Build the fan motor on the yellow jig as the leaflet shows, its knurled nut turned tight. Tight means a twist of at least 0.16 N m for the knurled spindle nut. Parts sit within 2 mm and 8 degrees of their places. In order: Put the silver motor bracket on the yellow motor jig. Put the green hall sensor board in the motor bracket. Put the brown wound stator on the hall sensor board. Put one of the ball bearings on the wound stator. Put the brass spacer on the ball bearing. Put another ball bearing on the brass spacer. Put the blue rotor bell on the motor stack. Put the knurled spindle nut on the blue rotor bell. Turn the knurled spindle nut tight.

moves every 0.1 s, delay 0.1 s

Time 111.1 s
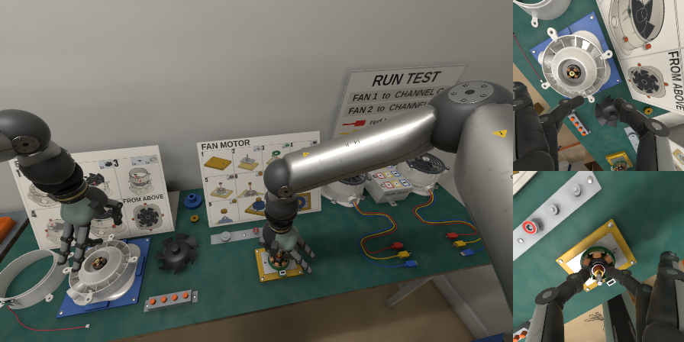C543 R516648320505600499594495466025t500478645i523592638m500520647r477592638e575537315 L400625323500600500533500594043t500532645i523399630m500471647r477399630e365531263

R501493499i500507494r500507494
R501485499
R500473501
R498465503i500504496r500504496
R493470510500500501500e496481495
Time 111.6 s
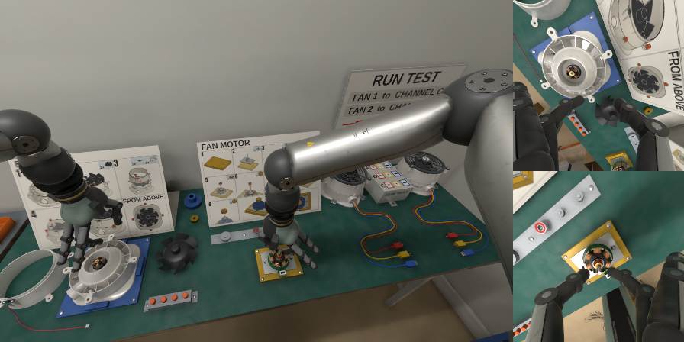C543 R516639321504600499594495466026t500477645i523599633m500521647r477599633e576533313 L400625323500600500533500594043t500532645i523399630m500471647r477399630e365531262

R488482518t500498500m500502500
R482499527500500501500t500496500i500502498m500504500
R479516532501500502500
R478525533
R480527530501500502500i500502498
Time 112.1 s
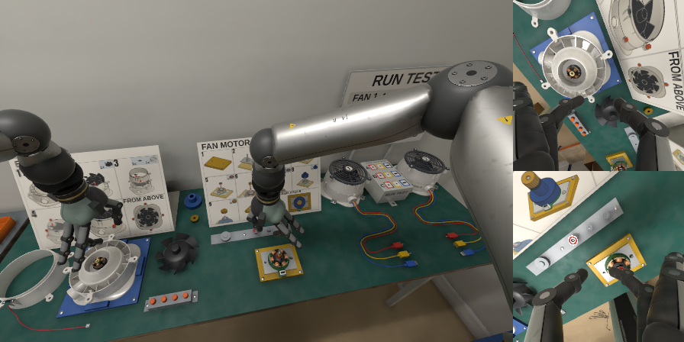C543 R507638334502600499594498466032t500474645i523597634m500524647r477598633e569530314 L400625323500600500533500594043t500532645i523399630m500471647r477399630e365531263

R484526524
R489522518
R493515511502499501500
R497510505
R500505501501500501500
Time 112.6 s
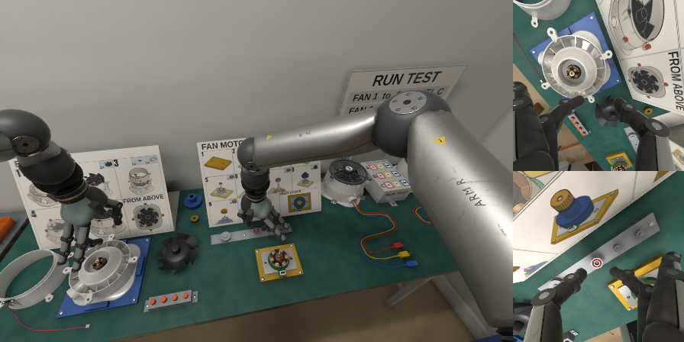C543 R499650345501600500594499467034t500473645i523596635m500525647r477598633e558540317 L400625323500600500533500594043t500532645i523399630m500471647r477399630e365531262

hold
hold
hold
R501503499
R501507499
R501511499
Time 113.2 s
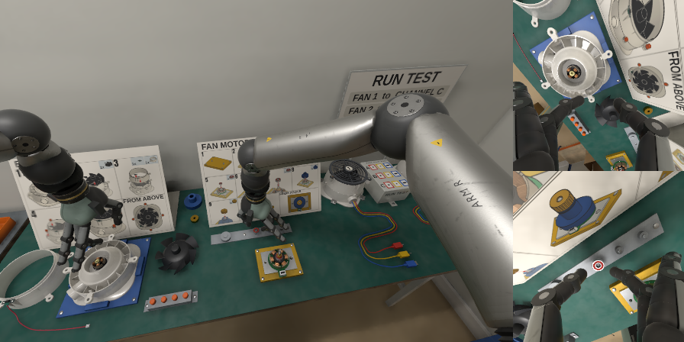C543 R499651346500600501594500467034t500473645i523596635m500525647r477598633e558542317 L400625323500600500533500594043t500532645i523399630m500471647r477399630e365531262

R501512499
R501510498
R501506499
R501502499500500500500
R501500499
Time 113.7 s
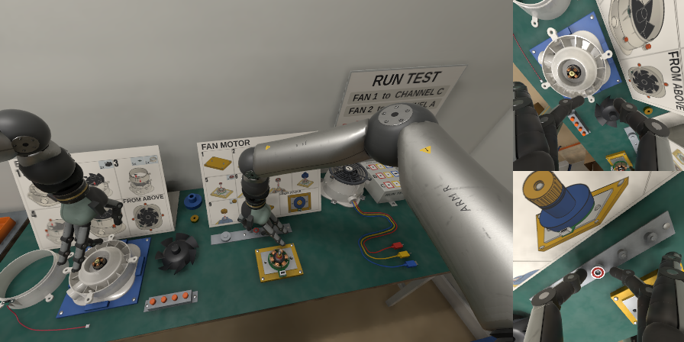C543 R499657345500600500594500467034t500473645i523596635m500525647r477598633e557546317 L400625323500600500533500594043t500532645i523399630m500471647r477399630e365531262

hold
hold
Rt500504500i500507494m500496500
Rt500505500m500495500
Rt500505500m500495500
Rt500505500m500495500
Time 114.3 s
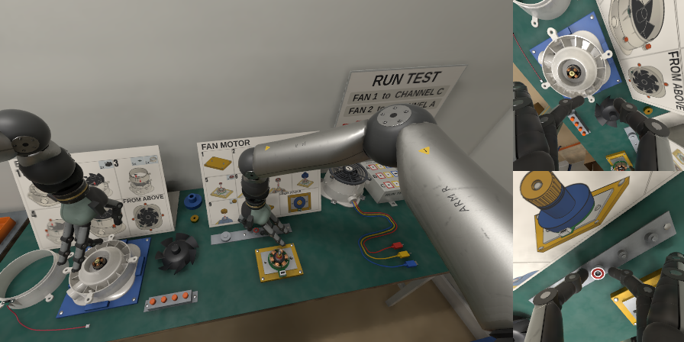C543 R499657345500600500594500467027t500476645i523599632m500521647r477598633e557546317 L400625323500600500533500594043t500532645i523399630m500471647r477399630e365531262

Rt500505500m500495500
Rt500505500m500495500
Rt500505500m500495500
Rt500502499m500496498
Rt500505498i500499500m500491497r500502498
Rt500508496i500496503m500487494r500499501
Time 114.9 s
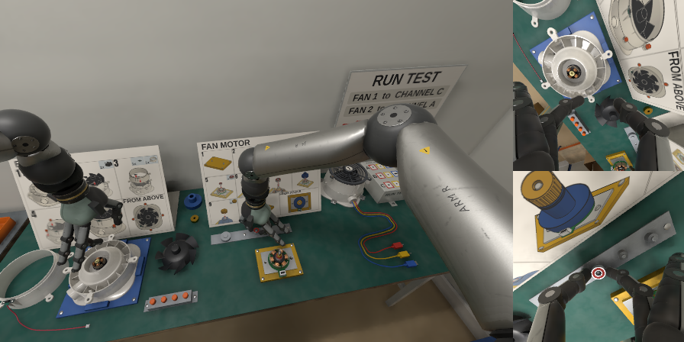C543 R499657345500600500594500467019t500481645i523601631m500517647r477598633e557546317 L400625323500600500533500594043t500532645i523399630m500471647r477399630e365531262

R501499499i500493505m500487495r500496503
R501497499t500509497i500494504m500487495r500495504
R501492499i500497502r500494504
R501488499i500499501r500494504
R504482494
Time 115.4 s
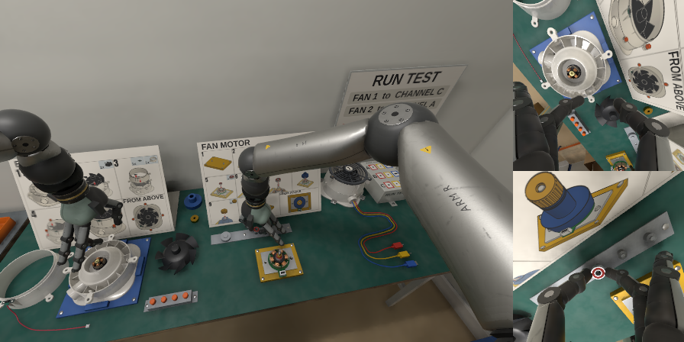C543 R499656345500600500594500467016t500482644i523588640m500516646r477593637e557545317 L400625323500600500533500594043t500532645i523399630m500471647r477399630e365531262

R509475486r500495503
R516472478i500501499r500495503
R521475469499500499500e524477494
R524479464r500496502
R524484464499500498500i500498501
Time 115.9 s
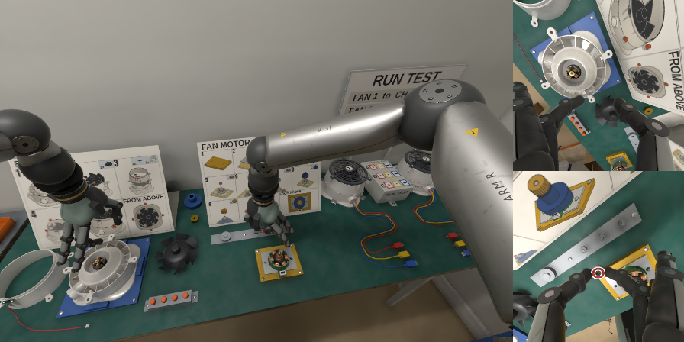C543 R505643336500600500594500467016t500482645i523588640m500516646r477586642e567535315 L400625323500600500533500594043t500532645i523399630m500471647r477399630e365531262

R523489467i500496502r500497501
R518494473r500497501
R513499481i500496502r500497501
R508504489i500496502r500496502
R503505496
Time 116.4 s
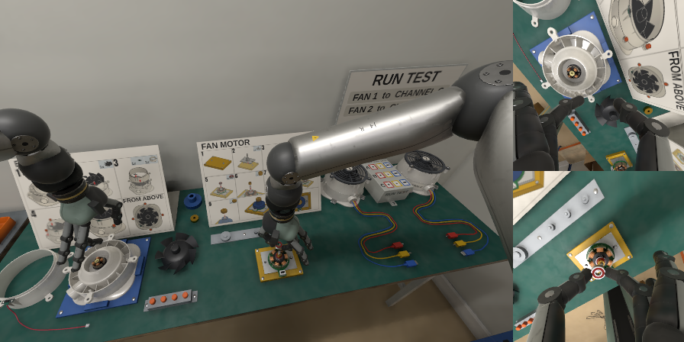C543 R516638321502600500594498467016t500482645i523585642m500516646r477581644e578530313 L400624323500600500533500594043t500532645i523399630m500471647r477399630e365531263

Ri500496502
hold
hold
R501501498
R502503498i500498501
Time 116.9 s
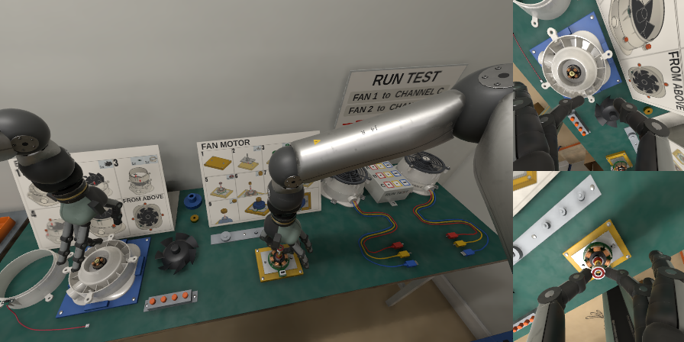C543 R516640320502600499594498467016t500482645i523580644m500516646r477578645e578531313 L400625323500600500533500594043t500532645i523399630m500471647r477399630e365531262

R502505498
R501504499
R500502499
hold
hold
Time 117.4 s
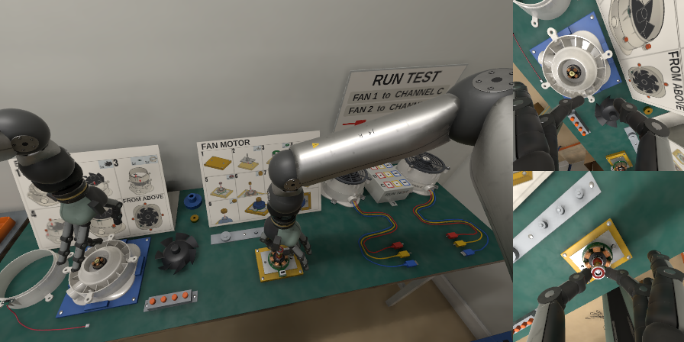C543 R516642320502600499594497467016t500482645i523579645m500516646r477578645e578532313 L400625323500600500533500594043t500532645i523399630m500471647r477399630e365531262

hold
R501504499
R501508499
R501509499
R501508499t500506498m500490497
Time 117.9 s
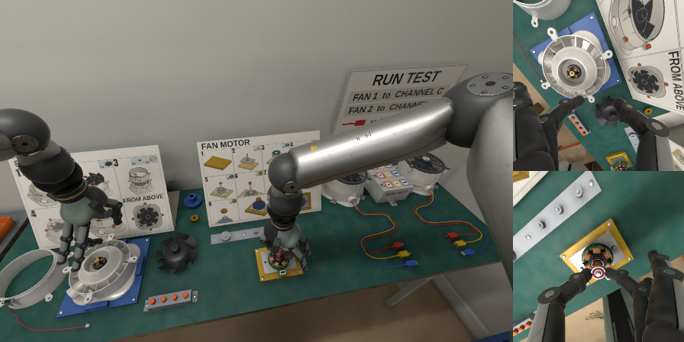C543 R516644320502600499594498467016t500482645i523579645m500516646r477578645e578534314 L400625323500600500533500594043t500532645i523399630m500471647r477399630e365531263

R501505499t500502499m500497499
Rt500499500m500501500
hold
Rt500499500m500501500
Rt500499500
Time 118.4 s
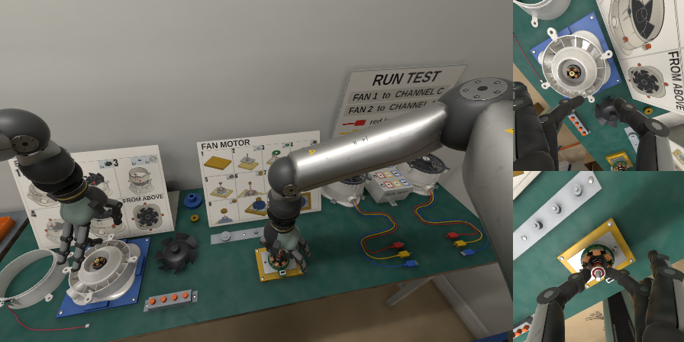C543 R516646320502600499594498467020t500480645i523579645m500518647r477578645e577535314 L400625323500600500533500594043t500532645i523399630m500471647r477399630e365531262

Rt500497500m500503500
Rt500493500i500508496m500507500r500508496
Ri500514492r500514492
Ri500514492r500519488
R501500499t500498500i500513492r500517489
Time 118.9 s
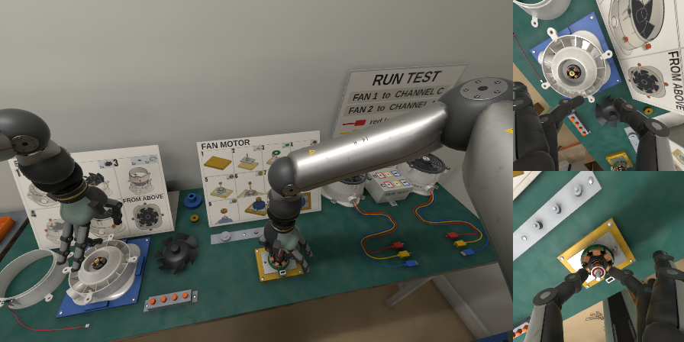C543 R516646320502600499594498467031t500475645i523587641m500524647r477586641e577535314 L400625323500600500533500594043t500532645i523399630m500471647r477399630e365531262

R501499499i500511492 L501498499t500501500m500498500
R502492499i500508494r500507494 L501494499t500505500m500494500
R504483500 L503489500500499500500t500508500m500491500
R514473500i500504496 L509485506500496500500t500511500m500489500
R526468501r500502498 L516484513499493499500t500513500m500488500
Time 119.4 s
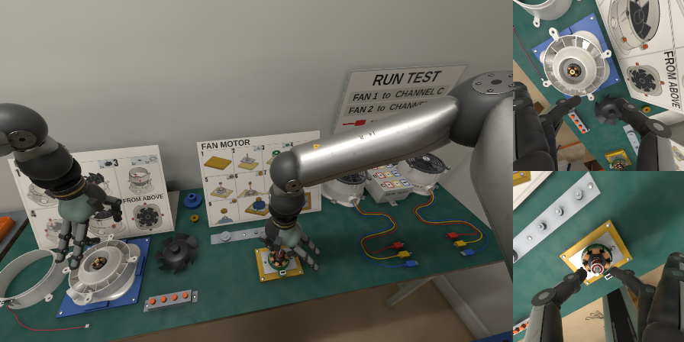C543 R518641320502600499594498467034t500473645i523599632m500525647r477601630e579533313 L401622324500600500532500595053t500536645i523399630m500465647r477399630e365531262

R539473503i500504496e536481482 L523485520499491499500t500513500m500488500
R549483504i500503498e542487479 L527486525499488499500t500513500m500488500
R554490505e547493476 L531485530499486499500t500513500m500488500
R554495504500500501500i500504496e545500474 L532486530498486499500t500513500m500488500
R554496504i500502498e541503473 L532488530499486498500t500514500m500488500
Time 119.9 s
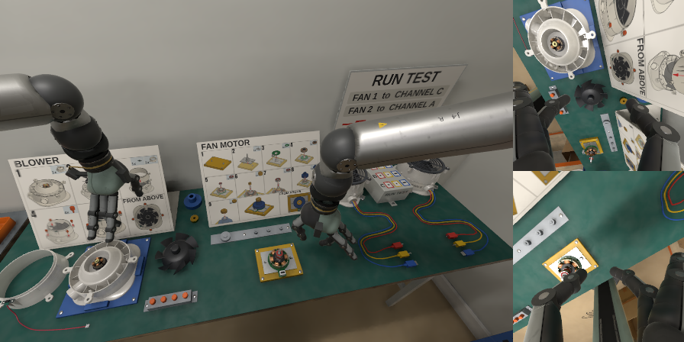C543 R541631323502600500594499467034t500473645i523601631m500525647r477602629e600525302 L413614337502600498511502599088t500553645i523399630m500448647r477399630e375523275

R555495504e539503471 L532487531499485498500t500513500m500488500
R554495504e536504470 L532487531499485498500t500511500m500488499
R553496504500500500500e532506470 L532489530499485498500t500509501m500488500
R553496504e528507471 L532491530500485498500
R551497505500500500500e524507473 L531494530500486499500t500506499m500496500
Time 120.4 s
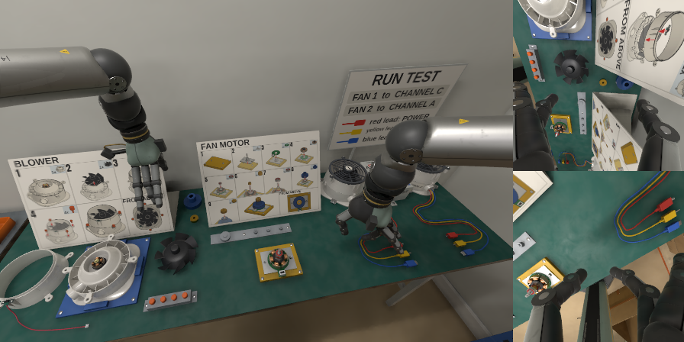C543 R571629326500600500594500467034t500473645i523602629m500525647r477602629e622527285 L431608355506600497482504598123t500570646i523399630m500429647r477399630e391519292

R543499503 L526505526500488499500t500504499
R535501503 L522518521500489498500
R522503502 L514530515500492499500
R512504500 L508539509500495499500
R504503499 L503542504
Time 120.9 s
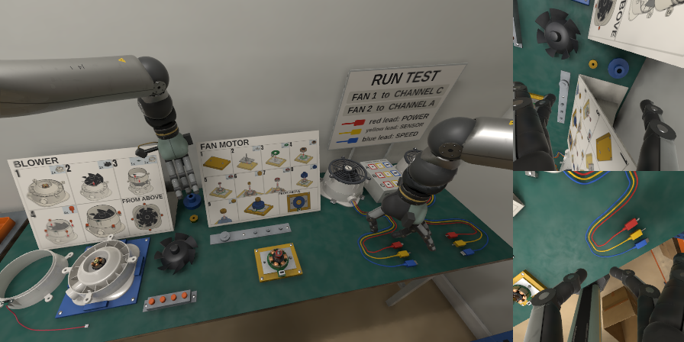C543 R590630328500600500594500467034t500473645i523602629m500525647r477602629e631531274 L443617368508600497463506593126t500575645i523399630m500427647r477399630e405525303

L500544501
L500542499e502522507
L500540498e503520506
L500533499501500500500
L499527499
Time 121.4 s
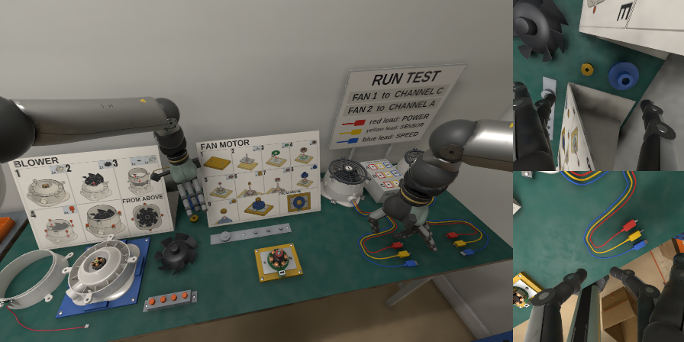C543 R591630328500600500594500467034t500473645i523602629m500525647r477602629e632532273 L444638368509600497462506592126t500575645i523399630m500427647r477399630e407537308

L499518499
L499512498
L500505499
hold
hold
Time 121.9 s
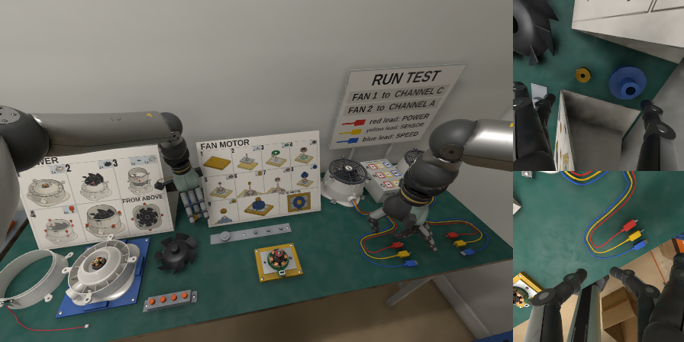C543 R591630328500600500594500467034t500473645i523602629m500525647r477602629e632532273 L444647369508600498462505592126t500575645i523399630m500427647r477399630e407543309

hold
hold
R499499499
R497499499 L498499498
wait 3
L500502500
L500506501
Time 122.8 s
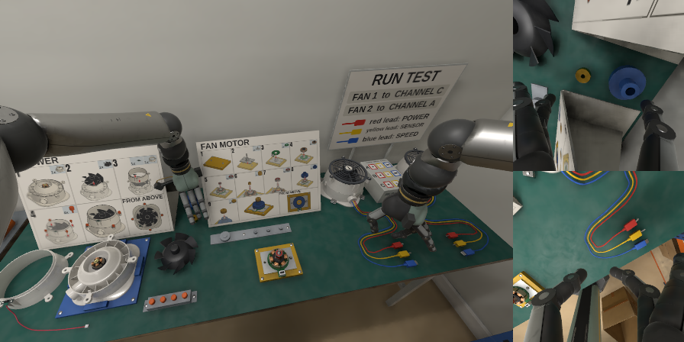C543 R590630328501600500594500467034t500473645i523602629m500525647r477602629e632532273 L443647368508600498462505592126t500575645i523399630m500427647r477399630e407543309

L500511500
L499514499
L499511499
L499506498
L499502495
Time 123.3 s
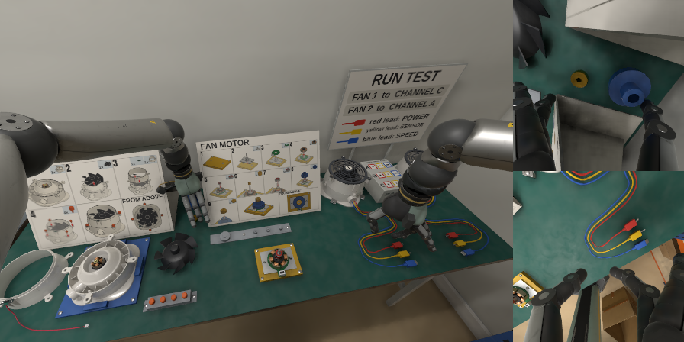C543 R590630328500600500594500467034t500473645i523602629m500525647r477602629e632532273 L443653369508600497462506592126t500575645i523399630m500427647r477399630e408546310

L499500491
L498499489
L498499488
L498499487
L497499487
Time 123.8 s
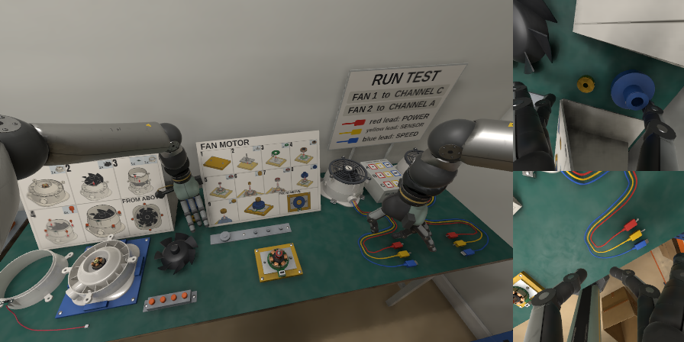C543 R590630328500600500594500467034t500473645i523602629m500525647r477602629e632532273 L443654365508600498462505592126t500575645i523399630m500427647r477399630e405546308

L498499489
L498500491
L499500494
Lt500499501
hold
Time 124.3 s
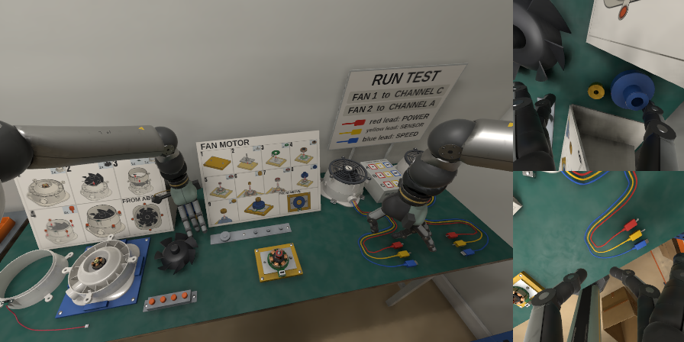C543 R590630328500600500594500467034t500473645i523602629m500525647r477602629e632532273 L442654360508600498462505592126t500575645i523399630m500427647r477399630e401546306

hold
L500496500t500498501
L500492501
L499486501
L499481500t500500499
L499484499
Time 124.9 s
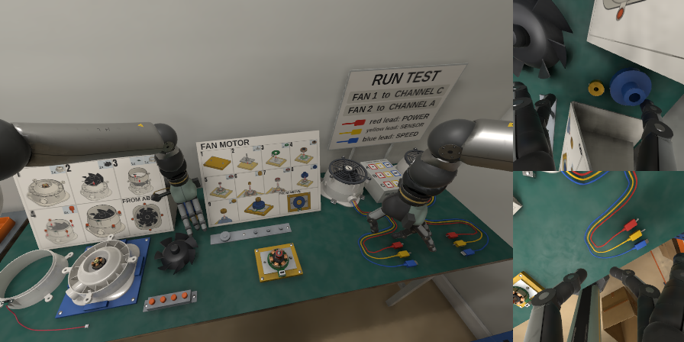C543 R590630328500600500594500467034t500473645i523602629m500525647r477602629e632532273 L443652360508600498462505592126t500574645i523399630m500427647r477399630e401544306

L500490499t500501499
L500495499t500501500
hold
hold
L499498500500499500500t500496500m500503500
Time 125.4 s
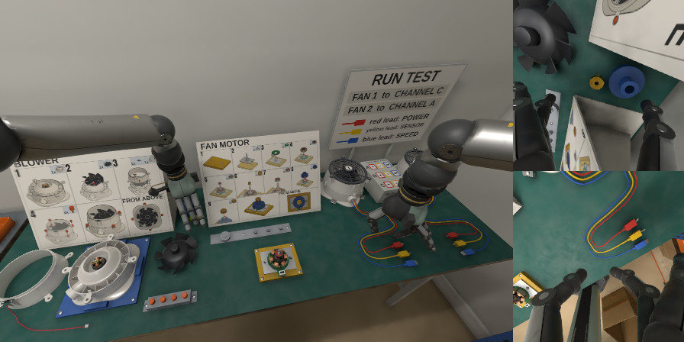C543 R590630328500600500594500467034t500473645i523602629m500525647r477602629e632532274 L442646361508600498462505592126t500575645i523399630m500427647r477399630e400542305

L498497500t500492500m500507500
L498496501t500489500m500510500
L498497501t500489500m500511500
L498497501501499501500t500491500m500511500
L498497500t500493500m500511500
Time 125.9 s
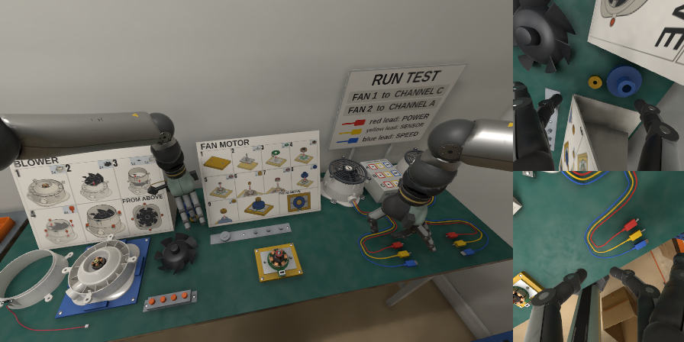C543 R590630328500600500594500467034t500473645i523602629m500525647r477602629e632532274 L442645362508600498461505592107t500563645i523399630m500439647r477399630e400541305

L498496501500499500500t500494500m500511500
L498495502500499500500t500494500m500511500
L497494502500499501500t500493500m500511500
L496492503500498502500t500493499m500511500
L495492504t500492499m500511500
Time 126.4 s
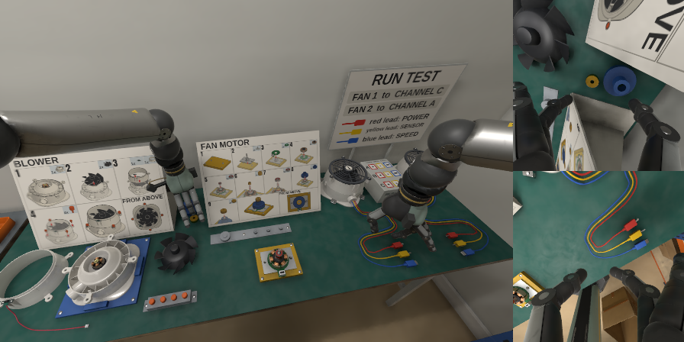C543 R590630328500600500594500467034t500473645i523602629m500525647r477602629e632532273 L441643363507600498459504591082t500555646i523399630m500455647r477399630e401540305

L495492504501498501500t500491500m500512500e506494502
L496492504501498501500t500491500m500511500
L497492504500498501500t500491500m500505500
L496493503500498501500t500491500m500504500
L496493503500498501500t500492500
